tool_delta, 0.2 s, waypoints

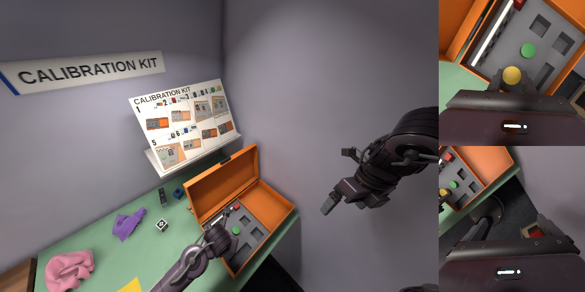R 369 417 223, 0 100 0, 99 0 15, 110. L 20 670 222, 12 94 32, 93 0 -37, 40. Base. Head -9 39. Camera 740, 0 63 78, 100 0 0

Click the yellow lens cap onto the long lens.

R500499500500500500500 L501500497500500500490 B500500500 E497501
